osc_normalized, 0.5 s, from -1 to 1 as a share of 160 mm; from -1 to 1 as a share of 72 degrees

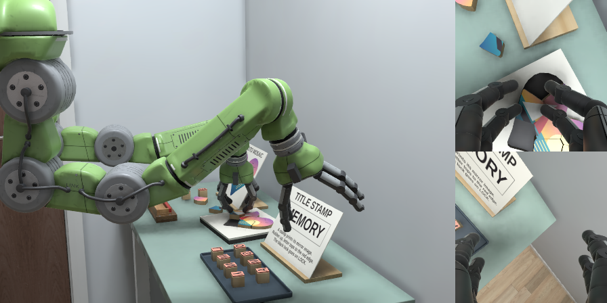R 588 -304 990, 48 5 -88, 74 -56 37, 126, tips 18 -74 147, 18 74 147, -18 74 147, -18 -74 147. L 584 212 854, 13 35 -93, 93 -37 0, 33, tips 18 24 147, 18 -24 147, -18 -20 148, -18 21 148. Base. Camera 103 -1279 1337, 29 94 -21, 96 -29 -2

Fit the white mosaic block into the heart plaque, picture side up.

[0.000, 0.000, 0.000, 0.000, 0.000, 0.000, -1.00, 0.000, 0.000, 0.000, 0.000, 0.000, 0.000, 0.000, 0.000, 0.000, 0.000, 0.000, 0.000, 0.002, 0.006, -0.020, 0.000, 0.000, 0.000, 0.48, 0.000, 0.000, 0.000, 0.000, 0.000, 0.000, 0.000, 0.000, 0.000, 0.000, 0.000, 0.000, 0.000, 0.000, 0.000]
